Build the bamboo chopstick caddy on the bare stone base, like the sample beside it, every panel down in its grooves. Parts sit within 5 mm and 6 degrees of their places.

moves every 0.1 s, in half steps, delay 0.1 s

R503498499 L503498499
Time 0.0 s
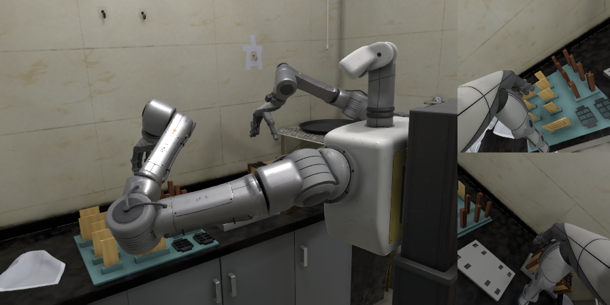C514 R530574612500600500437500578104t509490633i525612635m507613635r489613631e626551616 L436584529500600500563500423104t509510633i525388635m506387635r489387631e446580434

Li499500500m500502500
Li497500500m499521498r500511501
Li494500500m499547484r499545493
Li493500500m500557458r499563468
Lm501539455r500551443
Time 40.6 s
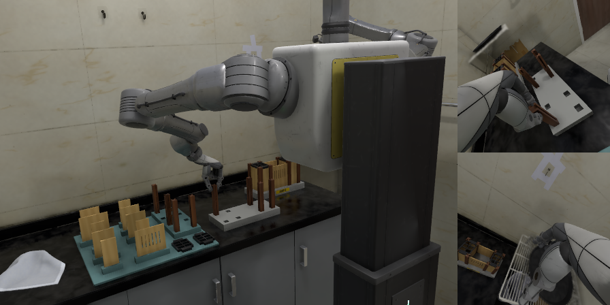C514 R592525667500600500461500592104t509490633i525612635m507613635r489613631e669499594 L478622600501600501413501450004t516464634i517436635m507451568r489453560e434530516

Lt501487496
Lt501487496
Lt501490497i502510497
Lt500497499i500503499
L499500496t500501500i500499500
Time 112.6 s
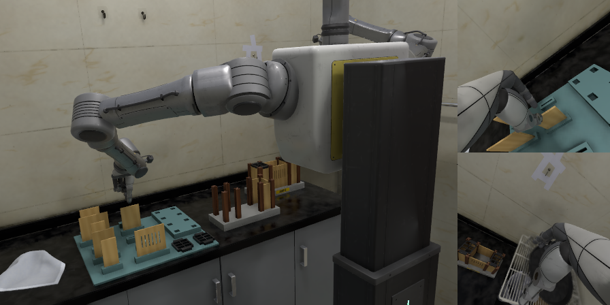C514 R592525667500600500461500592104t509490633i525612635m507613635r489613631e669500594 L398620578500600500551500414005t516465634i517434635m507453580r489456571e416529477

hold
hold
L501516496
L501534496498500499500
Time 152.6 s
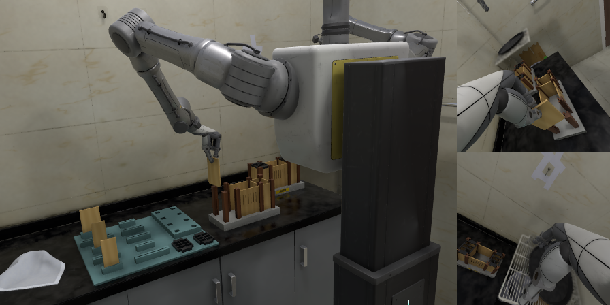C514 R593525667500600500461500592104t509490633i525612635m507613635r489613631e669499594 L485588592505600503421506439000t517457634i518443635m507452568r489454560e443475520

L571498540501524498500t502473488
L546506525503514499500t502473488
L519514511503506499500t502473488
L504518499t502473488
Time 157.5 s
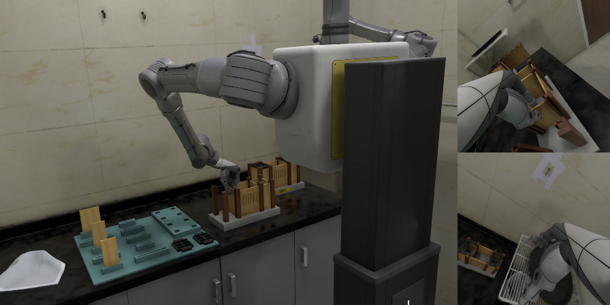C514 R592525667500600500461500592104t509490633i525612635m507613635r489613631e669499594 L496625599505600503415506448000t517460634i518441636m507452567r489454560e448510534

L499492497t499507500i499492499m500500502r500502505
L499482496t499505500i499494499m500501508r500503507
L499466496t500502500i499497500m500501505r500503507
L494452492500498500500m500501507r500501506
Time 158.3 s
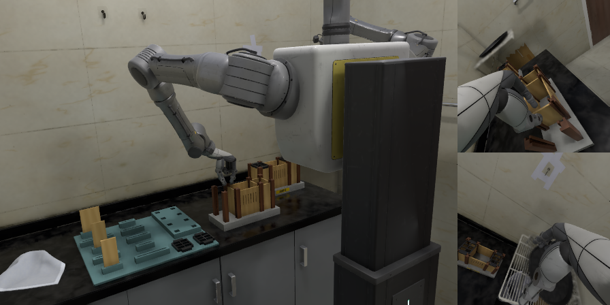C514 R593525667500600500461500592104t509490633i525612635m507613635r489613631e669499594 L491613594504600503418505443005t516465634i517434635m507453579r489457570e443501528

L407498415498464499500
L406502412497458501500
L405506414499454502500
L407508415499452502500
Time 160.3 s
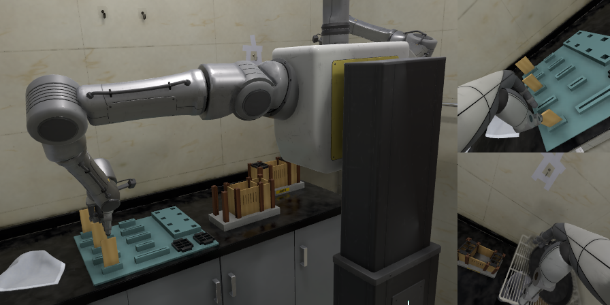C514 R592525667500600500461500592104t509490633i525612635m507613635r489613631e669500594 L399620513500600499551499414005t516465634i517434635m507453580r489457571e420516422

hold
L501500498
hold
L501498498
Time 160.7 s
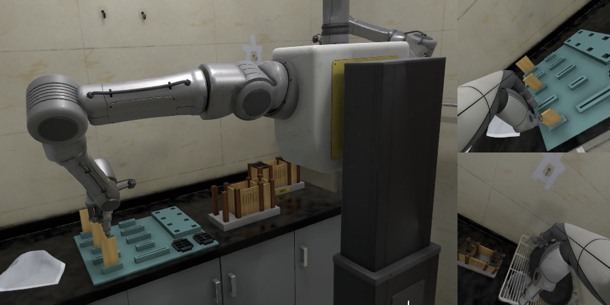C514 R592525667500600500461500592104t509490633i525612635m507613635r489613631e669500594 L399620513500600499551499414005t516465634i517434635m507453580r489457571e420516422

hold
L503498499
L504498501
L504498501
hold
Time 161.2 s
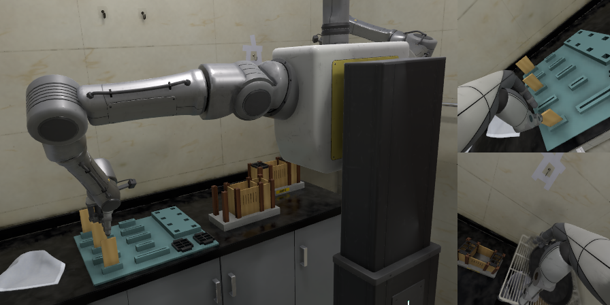C514 R592525667500600500461500592104t509490633i525612635m507613635r489613631e669500594 L399620513500600499551499414005t516465634i517434635m507453580r489457571e420516422

hold
L501514496503502499500
L502530494i500502500
L501542496502500501500t500497500i500505500
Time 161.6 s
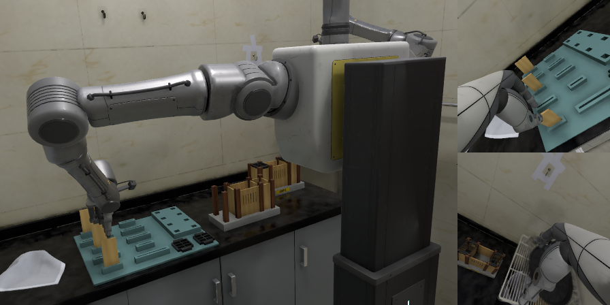C514 R592525667500600500461500592104t509490633i525612635m507613635r489613631e669500594 L399623513501600500550500414005t516465634i517434636m507453580r489457571e420519422

L503542499
L503526499t501497501i501505500
L501508496t501497500i501505500
Lt501496500i501505500
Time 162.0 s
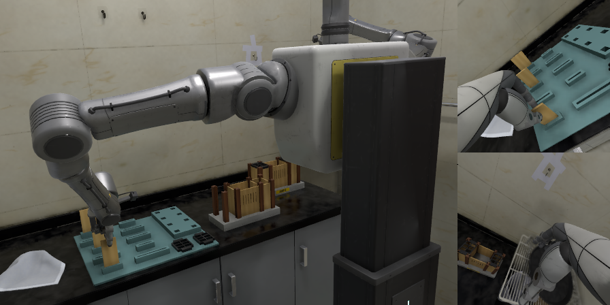C514 R592525667500600500461500592104t509490633i525612635m507613635r489613631e669500594 L399629513500600500551500414000t517461634i518441636m507453580r489457571e420525422

Lt501495500i500505500
Lt499500500i500502499
Lt501490496i502512495m500500499r500500499
L500496500t502479491i504520490m500500496r500500497
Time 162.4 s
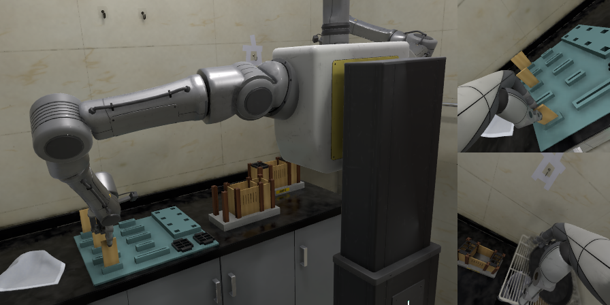C514 R592525667500600500461500592104t509490633i525612635m507613635r489613631e669500594 L399629513500600500551500414000t517461635i518444636m507453580r489457571e420525422

L500478500t504470487i505524487
L504456499t503471487m500500497r500500497
L518448508t503472488i505526487m500500497r500500497
L536450523t503473488m500500497r500500497
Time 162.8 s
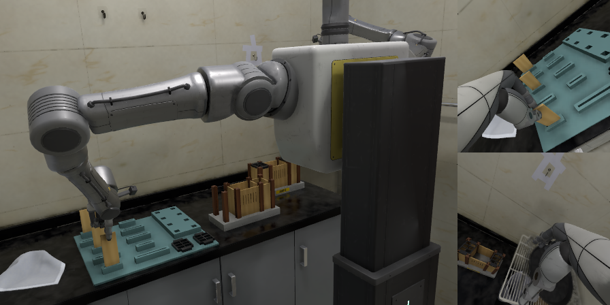C514 R592525667500600500461500592104t509490633i525612635m507613635r489613631e669500594 L399623513500600501551500414000t517458634i518445635m507453576r489457567e420521421

L561454544t503473488m500500497r500499497
L581458560502500501500t503473488i505527486m500500497r500499497e488502534
L591462566t503473488m500500497r500499497
L595462569502502501500t503473488m500500497
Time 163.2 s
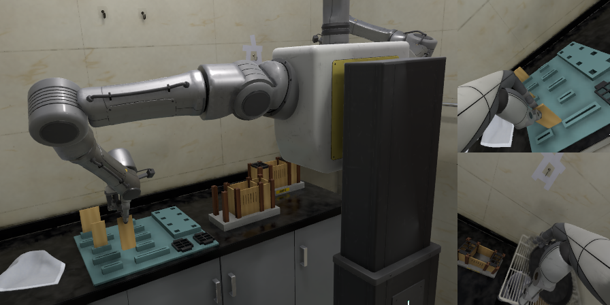C514 R592525667500600500461500592104t509490633i525612635m507613635r489613631e669500594 L415613526499600501551502414000t517458634i518445635m507453571r489456563e418519427

L596462570t503473488m500499497r500499498
L595462569502500501500t503473488
L595462569502500501500t503473488r500498499e489544574
L595462569502500501500t503473488e491544586
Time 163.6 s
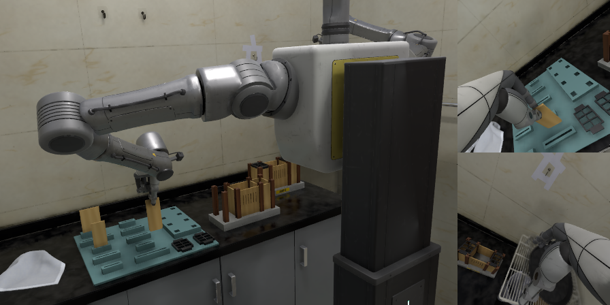C514 R592525667500600500461500592104t509490633i525612635m507613635r489613631e669500594 L436605541499600503551503414000t517458634i518445635m507452568r489454561e416527440

L595464569502500501500t503473488e496542598
L595464569t503473488
L595462569502500501500t503473488
L595462567504500501500t503473488
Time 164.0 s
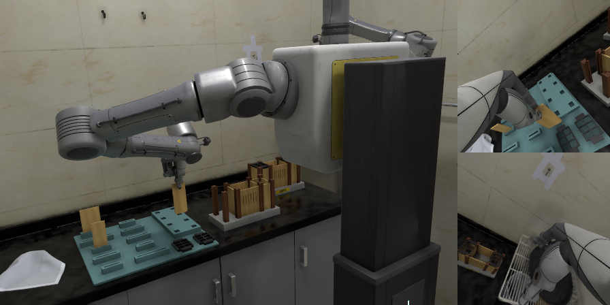C514 R592525667500600500461500592104t509490633i525612635m507613635r489613631e669500594 L455598556499600504551504414000t517458634i518445635m507452568r489453560e416536461

L593462566t503473488e526534621
L593464568t503473488e532520628
L595468569502500501500t503473488e542518629
L596474570t503473488e552520624
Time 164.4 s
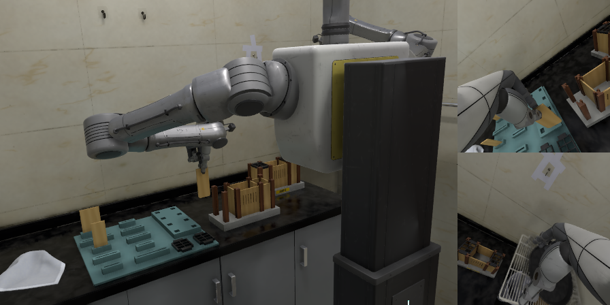C514 R592525667500600500461500592104t509490633i525612635m507613635r489613631e669500594 L476591572498600505551506414000t517458634i518445635m507452568r489453560e422542488

L591480566502502501500t503473488e560518614
L581486558502502501500t503473488e559514597
L561496543504500501500t503473488e548512570
L539504526t503473488
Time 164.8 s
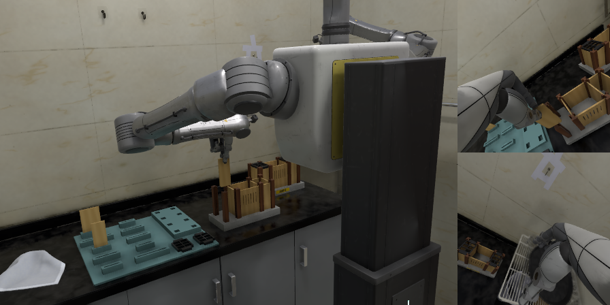C514 R593525667500600500461500592104t509490633i525612635m507613635r489613631e669500594 L491588584497600506550506414000t517458634i518445635m507452568r489453560e432545505

L518512510t503473488
L504518501t503473488
L499514497t503473488
Lt503473488
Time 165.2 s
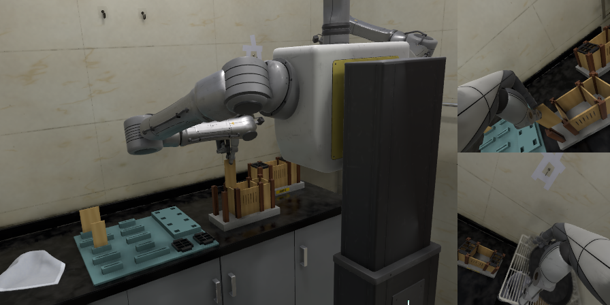C514 R592525667500600500461500592104t509490633i525612635m507613635r489613631e669500594 L495591587497600507551507414000t517458634i518445635m507452568r489453560e436548510

Lt503473488
Lt503473488
L499498496t503473488
Lt503473488
L497502497498498499500t503473488
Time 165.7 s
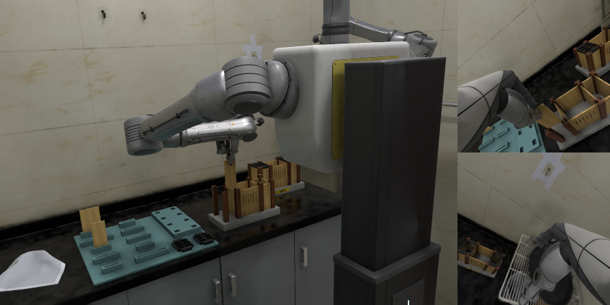C514 R593525667500600500461500592104t509490633i525612635m507613635r489613631e669500594 L495591587497600507551508414000t517458634i518445635m507452568r489453560e436548510

L495506496498494499500t503473488
L497508497497492501500t503473488
L497512497t503473488
L499516497t503473488
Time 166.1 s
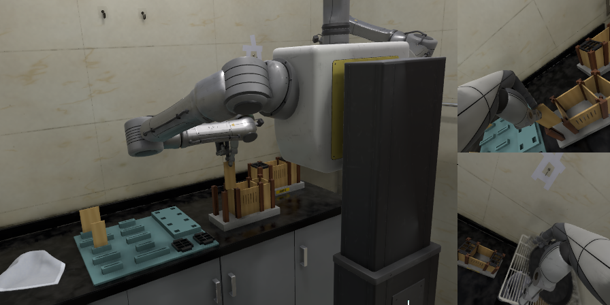C514 R592525667500600500461500592104t509490633i525612635m507613635r489613631e669500594 L495593587496600505554506416000t517458634i518445635m507452568r489453560e437549511

L499520496t503473488
L499516496t503473488
L499508497t503473488
Lt503473488
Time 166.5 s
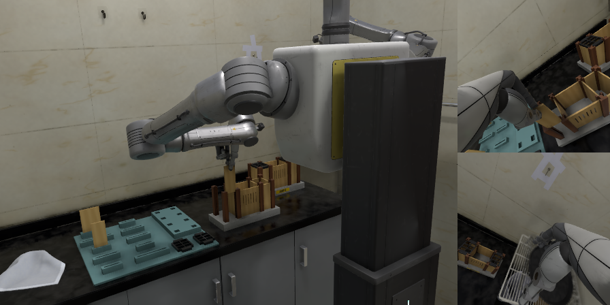C514 R592525667500600500461500592104t509490633i525612635m507613635r489613631e669500594 L494597586496600505554506416000t517458634i518445635m507452568r489453560e438551510

Lt503473488
Lt503473488
Lt503473488
Lt503473488
L498498495t503473488
Lt503473488
Lt503473488
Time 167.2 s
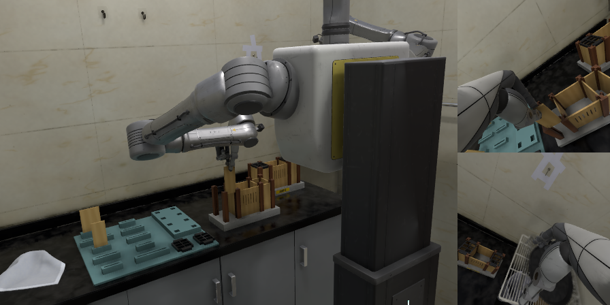C514 R593525667500600500461500592104t509490633i525612635m507613635r489613631e669500594 L494597586496600505554506416000t517458634i518445635m507452568r489453560e438551510

Lt503473488
Lt503473488
L499504497t503473488
L499526497t503473488e504508499
L501554498t503473488e507524492
L501582498t503473488e513538488
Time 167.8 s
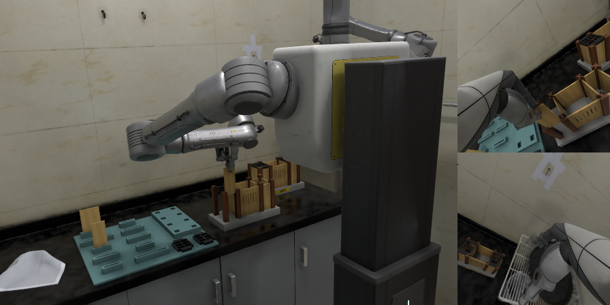C514 R593525667500600500461500592104t509490633i525612635m507613635r489613631e669500594 L494601586496600505554506416000t517458634i518445635m507452568r489453560e438554509

L501598496t503473488e519548483
L501590496t503473488e518544485
L501570498503498499500t503473488e517534489
L501542498t503473488
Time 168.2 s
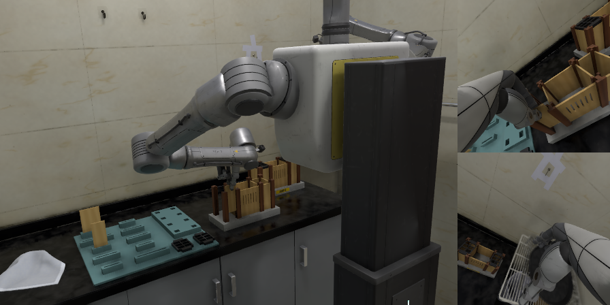C514 R592525667500600500461500592104t509490633i525612635m507613635r489613631e669500594 L494620586496600505554506416000t517458634i518445635m507452568r489453560e442562506

L499520497t503473488
Lt503473488
Lt503473488
Lt503473488
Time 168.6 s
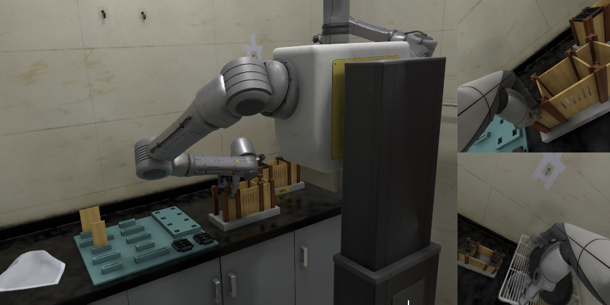C514 R593525667500600500461500592104t509490633i525612635m507613635r489613631e669500594 L494624587497600505555506417000t517458634i518445635m507452568r489453560e442564505

Lt503473488
Lt502479492i504521491
L501500498t500493498i501507498
Lt500501500i501500500
L499500496i500500499
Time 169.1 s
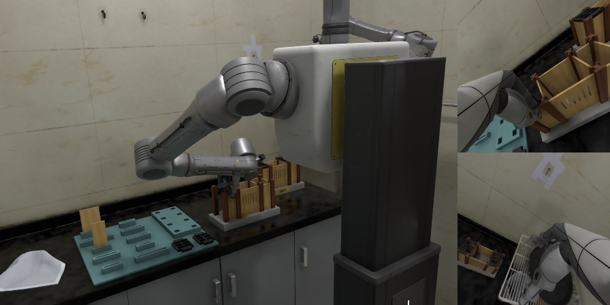C514 R593525667500600500461500592104t509490633i525612635m507613635r489613631e669500594 L495624587497600506555507417000t517459634i518444636m507452568r489453560e443564505

Li500500499
L499498497t500500499i500499500
Lt500502500i500497500
L499492497t499506500i499491500m500500502r500501503
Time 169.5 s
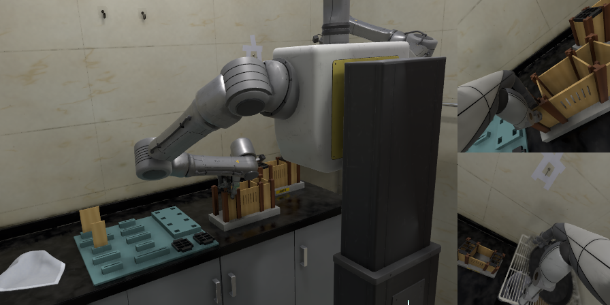C514 R592525667500600500461500592104t509490633i525612635m507613635r489613631e669500594 L494625586497600505555506417000t517461634i518442636m507452568r489453560e442564505

L499488497t499506500m500500505r500501506
L501472498t500503500i499495500m500501504r500501506
L499456497m500501507r500501505
L484450492t500498501m500500505r500502504e478470501
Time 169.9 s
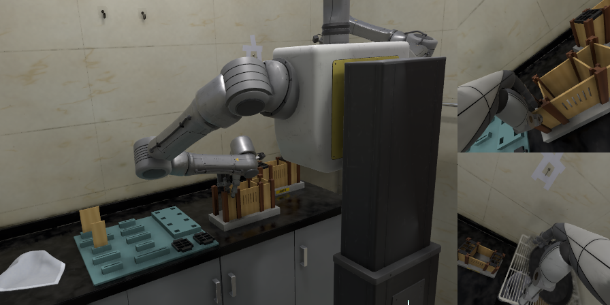C514 R592525667500600500461500592104t509490633i525612635m507613635r489613631e669500594 L494622586497600506555506417007t516466634i517434635m507452572r489455566e442563505

L463454485r500502504
L429470473498502499500t500499500m500500502
L399486463m499500502e438460430
L380498454e435456414
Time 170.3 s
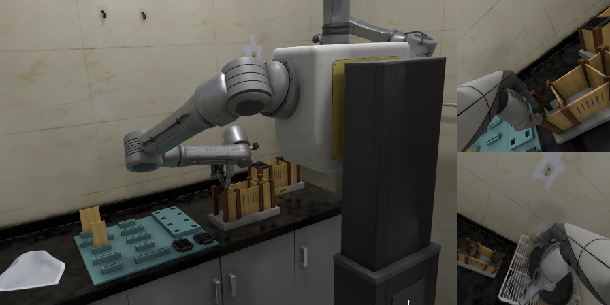C514 R593525667500600500461500592104t509490633i525612635m507613635r489613631e669500594 L487613584497600505554506416005t516465635i517434635m507452577r489457571e435557501

L375504452498502499500m500500502e441454408
L374506454e450454406
L374506454498500499500e458454409
L376508455498500499500e466454416
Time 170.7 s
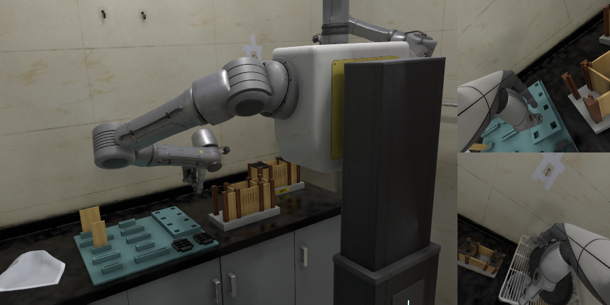C514 R592525667500600500461500592104t509490633i525612635m507613635r489613631e669500594 L461614574497600504553505416005t516465634i517434635m507453580r489457571e422547481

L374510454498502499500e473454421
L374508454499502497500e479454425
L374508454e486456438
L374508454498500499500
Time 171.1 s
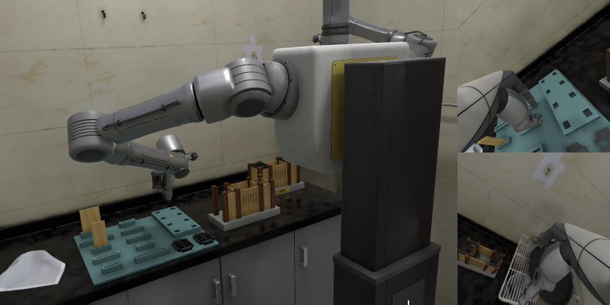C514 R592525667500600500461500592104t509490633i525612635m507613635r489613631e669500594 L434616565498600502552503415005t516465634i517434635m507453580r489457571e416537463

L374508454498502499500
L376508455
L376508455498500499500
L378508455e496470486
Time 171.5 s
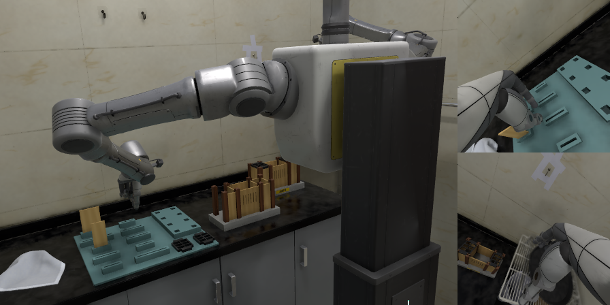C514 R592525667500600500461500592104t509490633i525612635m507613635r489613631e669500594 L407618555499600501551501414005t516465634i517434635m507453580r489457571e414529452

L385506458500502500500
L410502467
L438500476
L469500487
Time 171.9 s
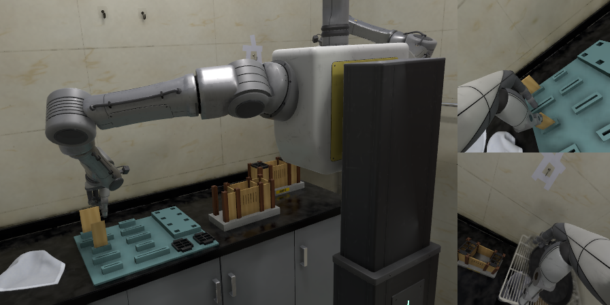C514 R592525667500600500461500592104t509490633i525612635m507613635r489613631e669500594 L384619546500600500550500414005t516465634i517434635m507453580r489457571e414523450

hold
hold
hold
hold
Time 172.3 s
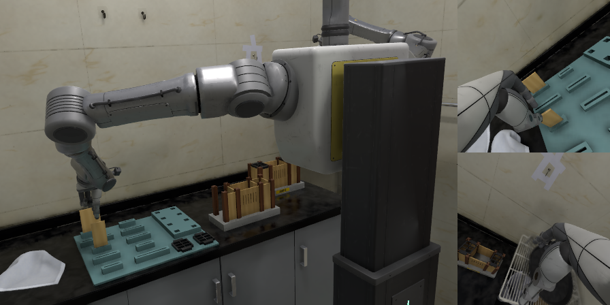C514 R592525667500600500461500592104t509490633i525612635m507613635r489613631e669500594 L379620545500600500551500414005t516465634i517434635m507453580r489457571e414523450

hold
L503500499
L504500499
hold
L503500499
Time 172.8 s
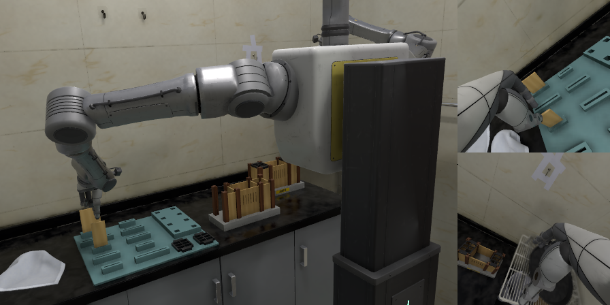C514 R592525667500600500461500592104t509490633i525612635m507613635r489613631e669500594 L380620545500600500551500414005t516465634i517434635m507453580r489457571e414523450

hold
hold
L501514496
L499532496498498499500t500499500i500501500
